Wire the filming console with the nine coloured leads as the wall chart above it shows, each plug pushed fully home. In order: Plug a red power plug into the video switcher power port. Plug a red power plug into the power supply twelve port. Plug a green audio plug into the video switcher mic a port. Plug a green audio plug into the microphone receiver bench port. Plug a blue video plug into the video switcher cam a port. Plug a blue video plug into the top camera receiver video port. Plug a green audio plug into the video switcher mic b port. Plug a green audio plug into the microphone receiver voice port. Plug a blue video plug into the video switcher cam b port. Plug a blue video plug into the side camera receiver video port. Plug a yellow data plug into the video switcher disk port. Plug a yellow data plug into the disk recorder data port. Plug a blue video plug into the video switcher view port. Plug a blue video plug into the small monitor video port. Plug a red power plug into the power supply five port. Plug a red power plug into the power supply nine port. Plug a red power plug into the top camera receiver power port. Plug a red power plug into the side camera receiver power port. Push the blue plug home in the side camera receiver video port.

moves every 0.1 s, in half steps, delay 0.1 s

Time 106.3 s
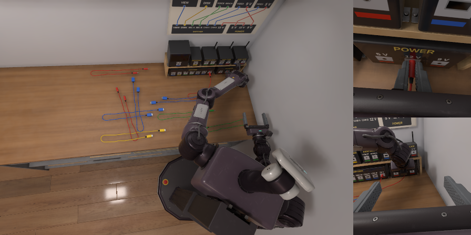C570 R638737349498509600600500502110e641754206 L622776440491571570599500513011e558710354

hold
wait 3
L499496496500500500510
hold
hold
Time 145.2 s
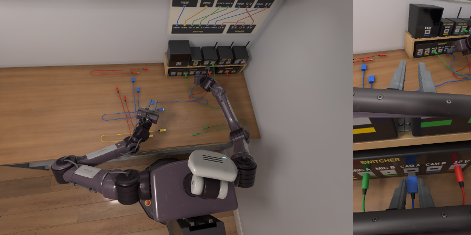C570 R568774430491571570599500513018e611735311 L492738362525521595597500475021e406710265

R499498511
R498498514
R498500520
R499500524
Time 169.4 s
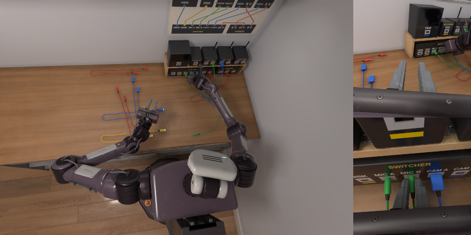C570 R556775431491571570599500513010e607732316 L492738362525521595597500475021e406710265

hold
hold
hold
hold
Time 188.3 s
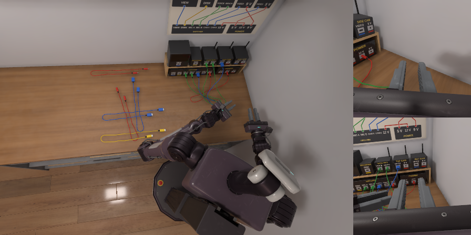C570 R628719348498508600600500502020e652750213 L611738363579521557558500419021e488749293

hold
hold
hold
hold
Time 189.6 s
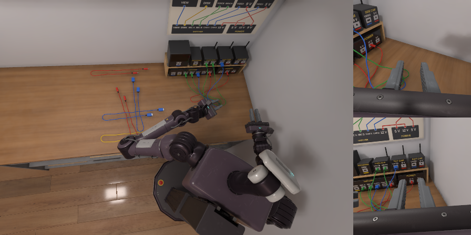C570 R628719348498509600600500502020e652750213 L583740363582534547549503413029e461723289

L403526503496512514500e490482436
L400528503494510515500e510510436
L400528503494510515500e521524450
L401528504494510515500e521524468
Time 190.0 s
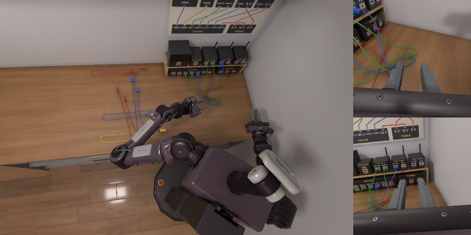C570 R628719348498508600600499502020e652750213 L562746363581544538541504409029e461723276

L401528504494512512500e514518486
L402528502494512512500e503506498
L402528502494512515500e488484507
L402528502494512515500
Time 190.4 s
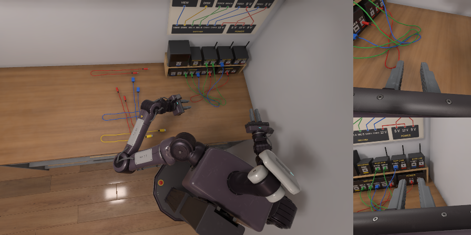C570 R628719348498509600600500502020e652750213 L540752364579554529532503405029e462723274

L402528502496512514500
L400528503496510514500
L403530503494510515500
L407532502494512515500
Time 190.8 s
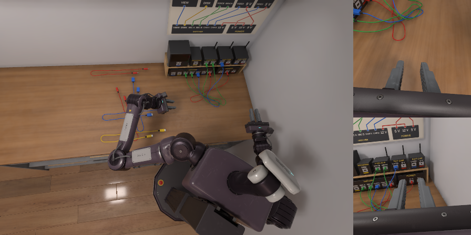C570 R628719348498509600600499502020e652750213 L518759365575563520524502403029e457714278

L423540503494510512500
L443546502496508511500
L473542498
L499532498500502503500
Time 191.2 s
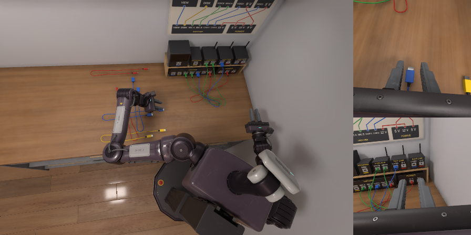C570 R628719348498509600600499502020e652750213 L503768365571570512517500401029e454709284

L504518499500500503500
hold
hold
hold
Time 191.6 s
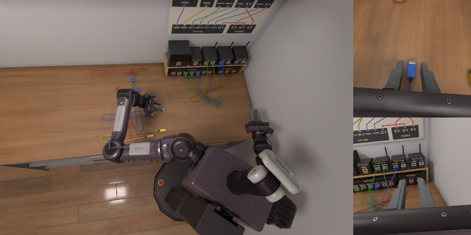C570 R628719348498509600600499502020e652750213 L503772366570571511516500401029e454710285

L505518496500504500500
L510536497500508500500
L509538498
L503532498
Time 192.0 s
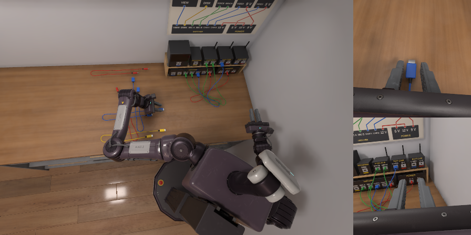C570 R628719348498509600600499502020e652750213 L505778366570571509513500401029e454710287

L500522497
L500512497
hold
hold
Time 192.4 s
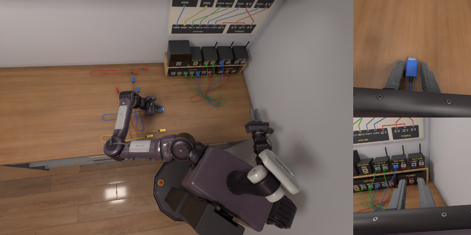C570 R628719348498509600600499502020e652750213 L505782365570571509513500401029e455711288

L502498499501502502471
hold
L500498497500500500500
hold
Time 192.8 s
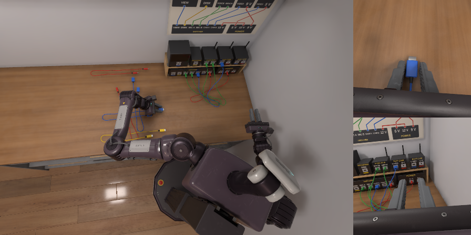C570 R628719348498509600600499502020e652750213 L505782365570571509512500401019e455711288

hold
hold
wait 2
L498480497502496499500
L497460500502492499500
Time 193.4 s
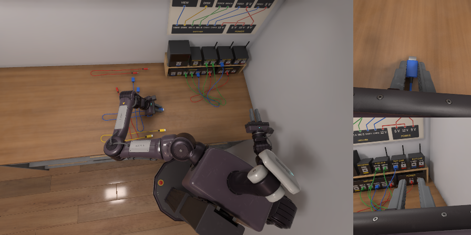C570 R628719348498509600600499502020e652750213 L505780365570571510513500401019e455711287

L509450505500484500500e500500474
L527450514500476500500
L548460525500470500500
L563470534500466500500
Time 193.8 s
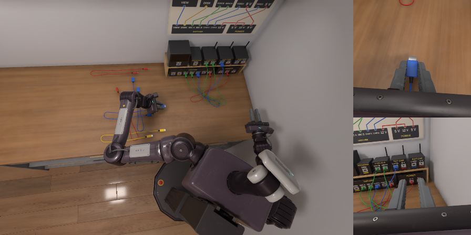C570 R628719348498508600600499502020e652750213 L510770369567571521530500405019e456714281

L568480538502464499500
L568486538502464499500e533558499
L568490538502466499500e533558509
L570490536500466500500e525542519
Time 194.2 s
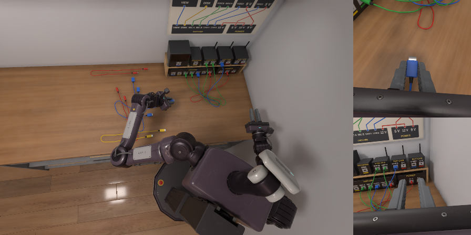C570 R628719348498509600600499502020e652750213 L525767378559571539554500416019e462725281

L569490535500464500500
L567490536500464500500
L567490536502464499500
L567490536502464499500
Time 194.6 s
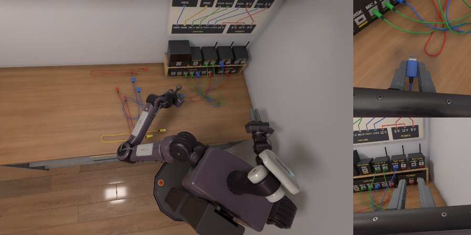C570 R628719348498509600600499502020e652750213 L540766387547571553575500434019e466731289

L566492535500466500500
L566492535500466500500
L564492539501464502500
L562492540501464502500
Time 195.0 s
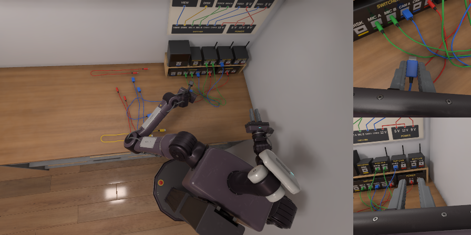C570 R628719348498509600600499502020e652750213 L555765396531571564590500457019e474737304

L561492541500466500500
L558494544502466499500
L554496549502466499500
L549502553500464500500
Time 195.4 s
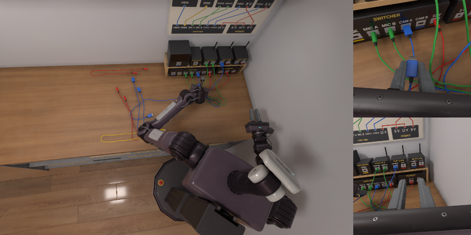C570 R628719348498509600600500502020e652750213 L567764406513571570598500482019e489742319

L545514554500464500500
L541526554502466499500
L532536556502474499500
L527540553500480500500
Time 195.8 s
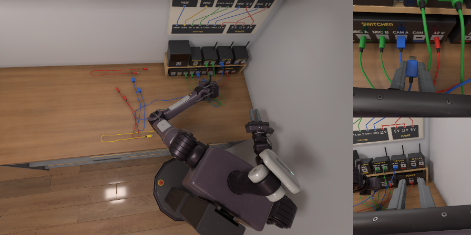C570 R629719348498509600600500502020e652750213 L576769419495570571600500508019e502737335

L518532545
L510518535502498499500
L503508526
L500502516
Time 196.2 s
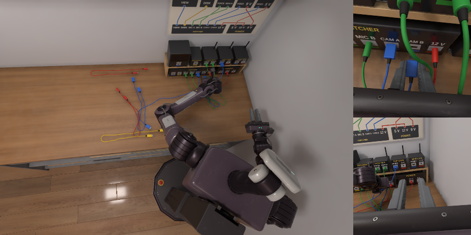C570 R628719348498509600600500502020e652750213 L579774428491570571599500513019e508735339

L499498508
hold
L499500498
hold
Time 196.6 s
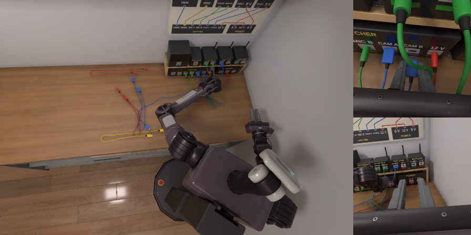C570 R628719348498509600600500502020e652750213 L579775429492570571599500512019e508735340

hold
hold
hold
L499498506
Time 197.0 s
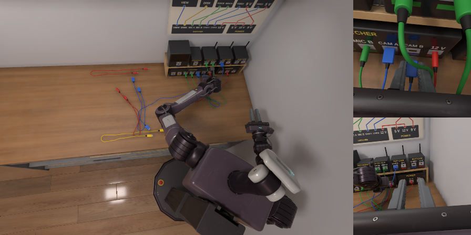C570 R628719348498509600600500502020e652750213 L579775429492570571599499512019e508735340

L498500514
L498500514
L499498511
L497496512e509492511
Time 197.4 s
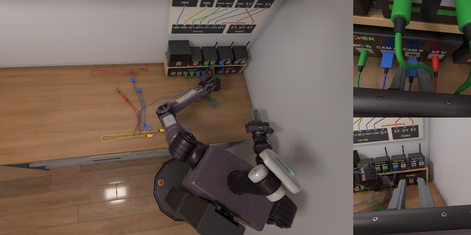C570 R629719348498509600600500502020e652750213 L579775432491570571599500512019e510734341

L497498512
L497498518
L497500522
L497500522
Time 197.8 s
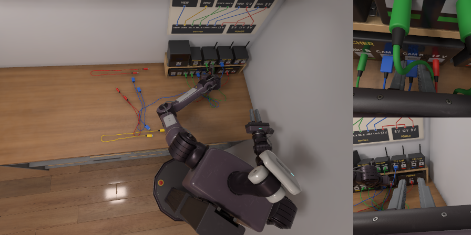C570 R628719347498508600600500502020e652750213 L578775434491571570599500512019e511733342

L498500517
L500498503
L499498496
L501498494
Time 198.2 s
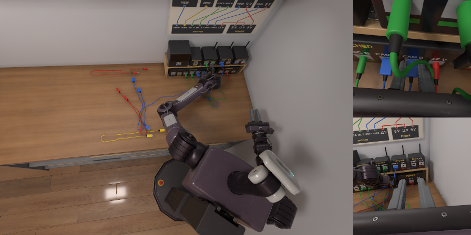C570 R629719348498509600600500502020e652750213 L578775434491570571599500513019e511733342

L501496494
hold
hold
L501496494498500501510
hold
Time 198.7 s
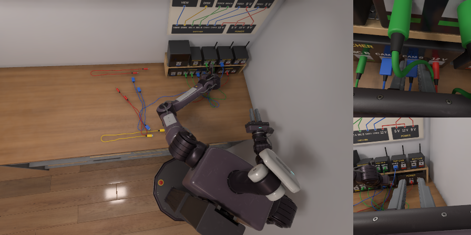C570 R628719348498509600600500502020e652750213 L578775434491570571599500513019e510733342

hold
hold
L499492493
L499480486500500497500
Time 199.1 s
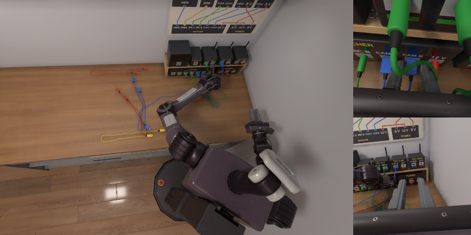C570 R628719348498509600600500502020e652750213 L578774433491570570599500512029e510733342

L499468473502502499500
L500460459500506500500
L505460452500516500500
L507468451500526500500
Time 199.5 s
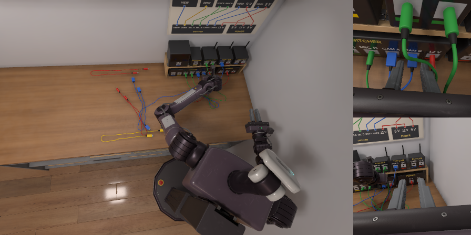C570 R628719348498508600600500502020e652750213 L579767426496570571600499506029e506736338

L504476451500532500500
L502480448500534500500
L500484446500534500500e473518463
L499488444500534500500e473514463
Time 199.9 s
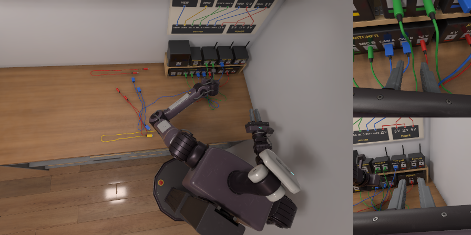C570 R628719348498509600600500502020e652750213 L580762414514570570598499481029e499740329

L494492444500534500500e472512461
L489492445500534500500e470510462
L482492448500536500500e468504466
L477492452500536500500e464494470
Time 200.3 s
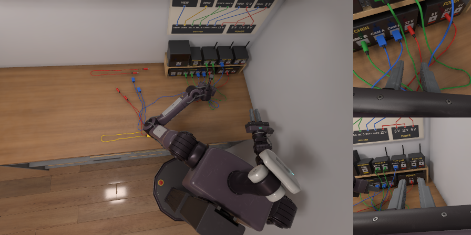C570 R628719348498509600600500502020e652750213 L577761402532570564589499455029e491742320

L473492453498534501500
L468490456498534501500
L465490459500534500500
L463490460500534500500
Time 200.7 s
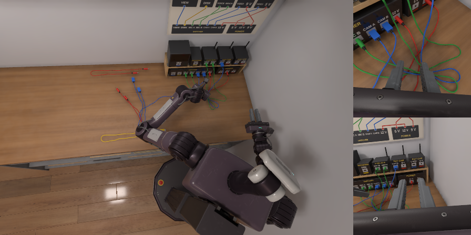C570 R628719348498509600600500502020e652750213 L571759393548570553575500433029e481739314

L463490463500534500500
L463490466500532500500
L468490469500528500500
L476492476500522500500
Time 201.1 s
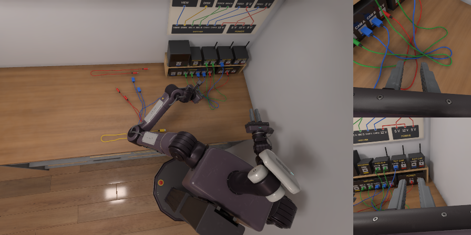C570 R628719348498509600600499502020e652750213 L563757385559570540557500418029e473734308

L485496484498514501500
L492498493498506501500
L498498497500502500500
hold
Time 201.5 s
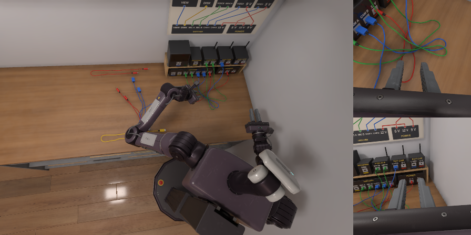C570 R628719348498509600600499502020e652750213 L560756384561570536551499414029e472733307

hold
hold
L502498499
L503498498
hold
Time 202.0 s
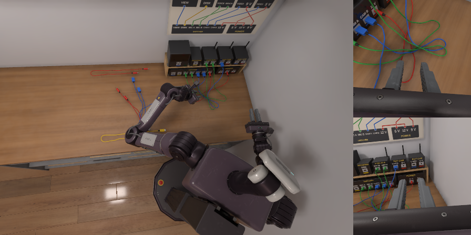C570 R628719348498509600600499502020e652750213 L561756384561570536551499414029e472733307

hold
hold
B498502499
B492508496
B484517492
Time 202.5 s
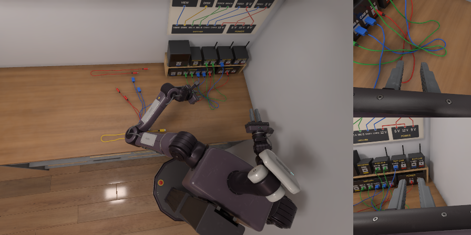C570 R628719348498509600600500502020e650750212 L561756383561570536551499414029e471733307

B475526487
B468533484
B463539481
B459543479
